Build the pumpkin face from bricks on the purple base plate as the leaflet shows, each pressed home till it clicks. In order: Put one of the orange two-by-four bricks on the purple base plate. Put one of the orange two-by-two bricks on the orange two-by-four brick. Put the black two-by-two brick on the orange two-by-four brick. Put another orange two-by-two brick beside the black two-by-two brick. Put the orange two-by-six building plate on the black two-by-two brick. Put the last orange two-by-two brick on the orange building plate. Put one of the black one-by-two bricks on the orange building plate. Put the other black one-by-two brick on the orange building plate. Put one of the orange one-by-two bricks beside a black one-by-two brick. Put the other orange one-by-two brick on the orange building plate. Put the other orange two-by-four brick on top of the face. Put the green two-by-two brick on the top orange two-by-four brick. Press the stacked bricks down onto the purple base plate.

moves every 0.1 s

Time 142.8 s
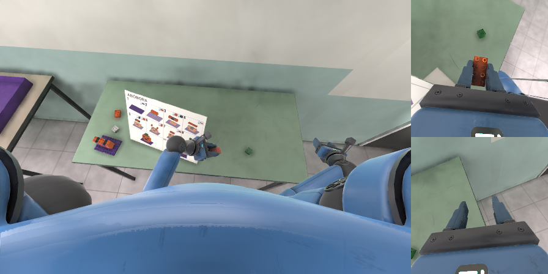C565 R643689328527562574594501465056e555650251 L510687318568572515522500402031e437649236

R547524485500513499500
R547524485500513499500
R547523485500513500500
R546523485500513500500
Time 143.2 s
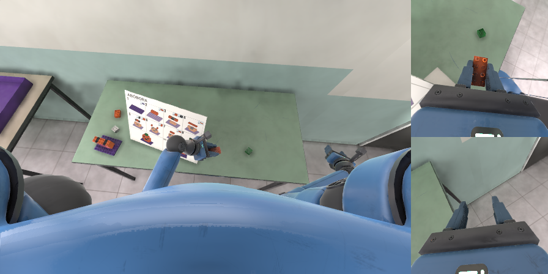C565 R664700321541562567585501448056e567649254 L510686318568572515522500402031e437649236

R542521486499512499500
R536518488499511499500
R526513492500508500500
R516507495500505500500
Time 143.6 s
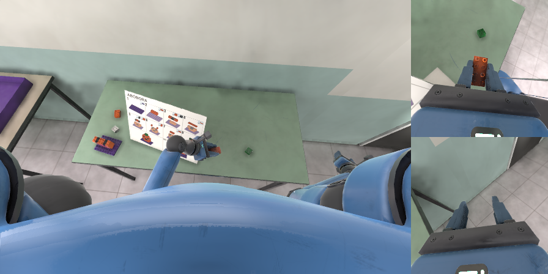C565 R679708316551562560576501435056e578646257 L510687318568572515522500402031e437649236

R507503497
R501501499
hold
hold
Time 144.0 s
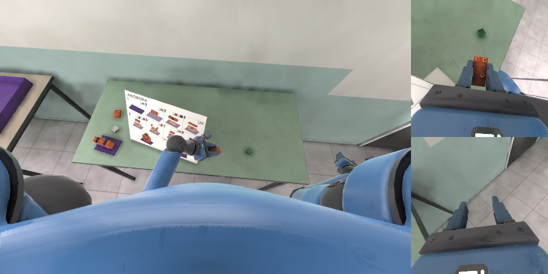C565 R681709315552562559575500434056e579645258 L510687318568572515522500402031e437649236

hold
hold
B500502500
B501508500
B502516500
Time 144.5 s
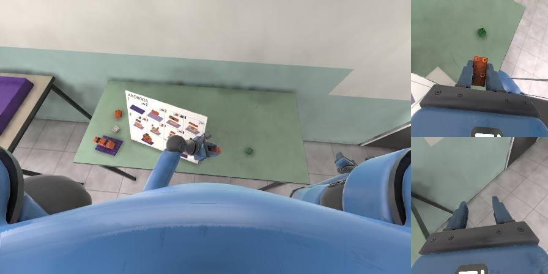C565 R681710315552562559575501434056e579645258 L509687318568572515522500402031e437649236

B502524500
B503532500
B503540500
B504546501
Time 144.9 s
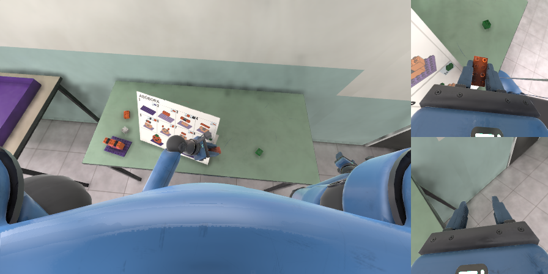C565 R681710315552562559575500434056e581645257 L510687318568572515522500402031e439649236

B505551501
B505556500
B505560500
B506563500
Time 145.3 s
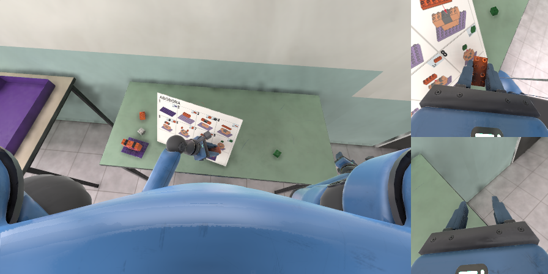C565 R681709315552562559575500434056e582645257 L510687318568572515522500402031e440649236

B507566500
B506568500
B506568501
B506567501
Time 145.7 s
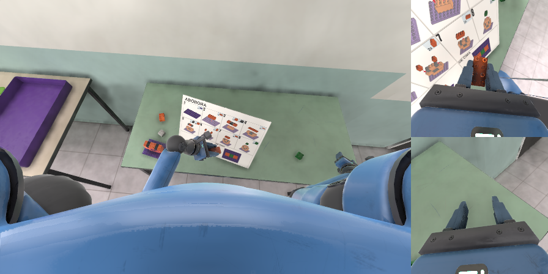C565 R681709315552562559575500434056e583645257 L510687318568572515522500402031e441649236

B506565500
B506563500
B506559501
R501500500 B505554501
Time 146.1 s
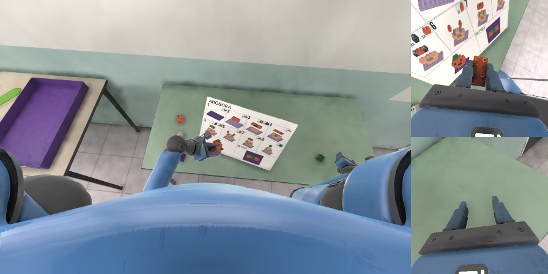C565 R682709315552561559575500434056e583645257 L510687318568572515522500402031e441649236

B504549500
B504544500
B503537500
B503529500
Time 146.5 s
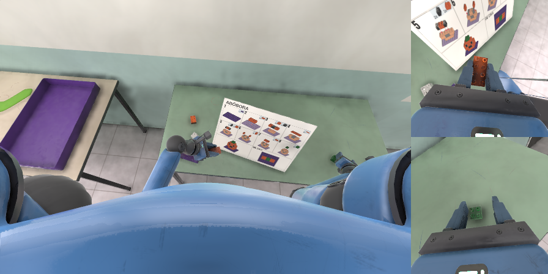C565 R682709315552561559575500434056e582645257 L510687318568572515522500402031e440649236

B502521500
B501514500
hold
hold
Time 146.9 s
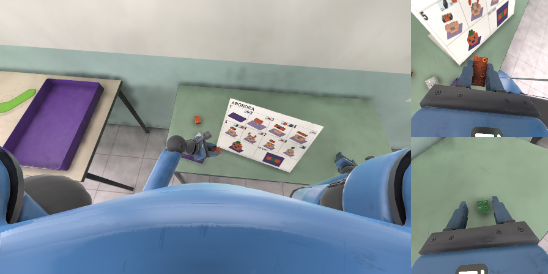C565 R682709315552561559575500434056e580645257 L510687318568572515522500402031e438649236

hold
hold
hold
hold
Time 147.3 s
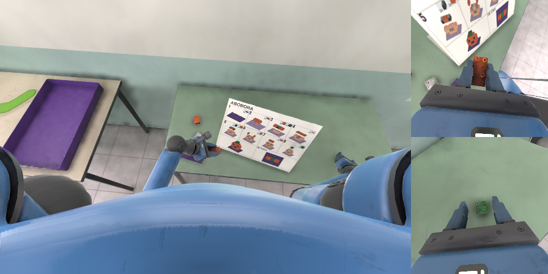C565 R681709315552562559575500434056e579645258 L510687318568572515522500402031e437649236

hold
hold
hold
R499501500 L497500501500502500500
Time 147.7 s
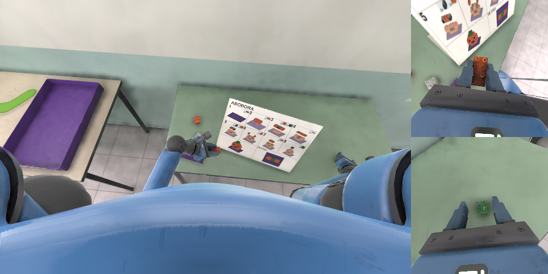C565 R681709315552562559575500434056e579645258 L510687318568572515522500402031e437649236

L492501503500504500500
R498500500 L485503506500508500500
L479504508500512500500
L474504510500515500500
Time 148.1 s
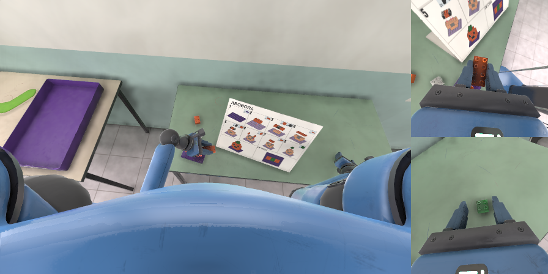C565 R681709315552562559575500434056e579646258 L502688321570571505507500400031e440650240

L470505511500516501500
L468505512500517501500
L468505512500517500500
L470505511500516500500
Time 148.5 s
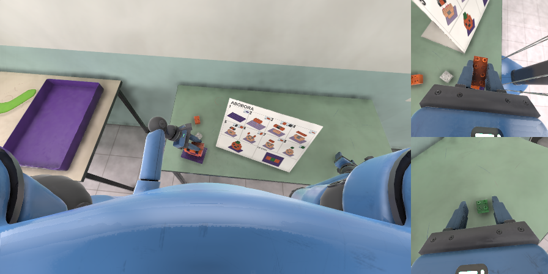C565 R681709315552562559575500434056e579646257 L488690326569571488482501402031e443650252

L473506510500515501500
L480510507500511501500
L487513504500507500500
L494514502
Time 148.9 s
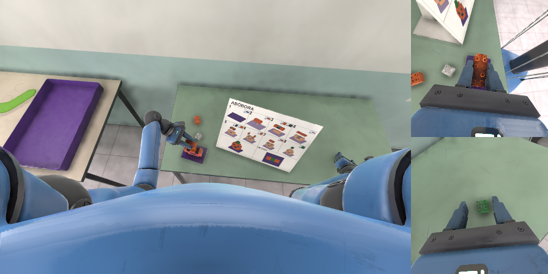C565 R681709315552562559575500434056e579646257 L480695329567571478467501405031e443650262

L498512501500501501500
L500506500
L500501500
hold
hold
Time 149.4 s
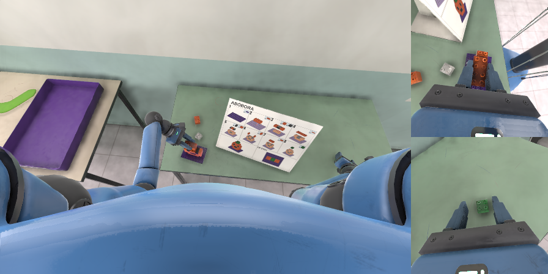C565 R681709315552562559575500434056e579646257 L480697329566572477467500406031e443649263

L503501498
L506502496500499500500
L506502496
L505503496500499500500
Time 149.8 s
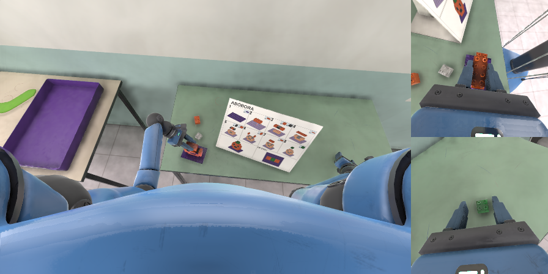C565 R681709315552562559575500434056e579646257 L482698328566572478468500405031e443650261

L505503497
L504502498500499500500
L502502499
L501503500
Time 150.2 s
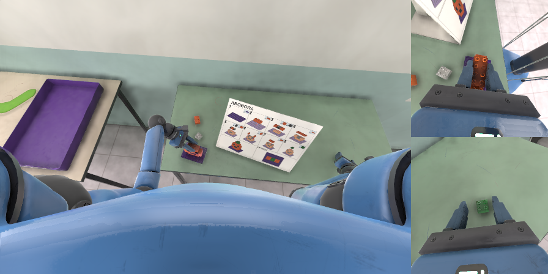C565 R681709315552562559575500434056e579646257 L484699327566572479469500405031e443650260

L500503500
L500503500
L500505500
L500508499
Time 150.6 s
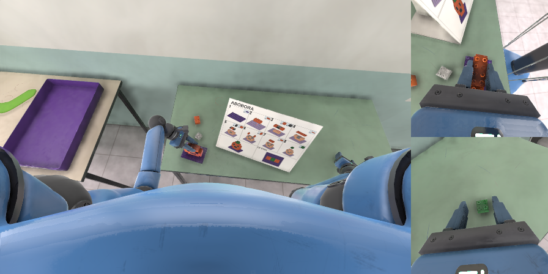C565 R681709315552562559575500434056e579646258 L484700327566572479469501405031e443650260

L501514497499500502500
L503520497
L503521496499500503500
L500501502500500500500
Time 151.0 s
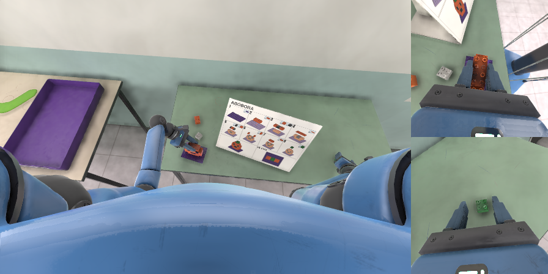C565 R681709316552561559575501434056e579646259 L484701329566572479469501405032e444650263

hold
hold
hold
hold
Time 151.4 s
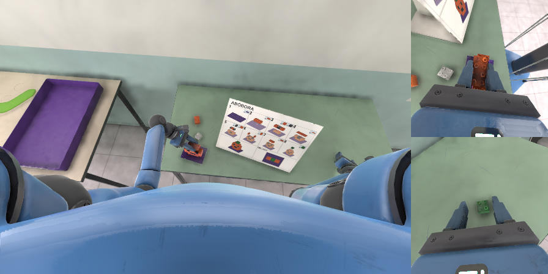C565 R681709315552562559575500434056e579646257 L484701328567572479469501405031e443650261

L499495499
L499493500499499501500
L500495501
hold
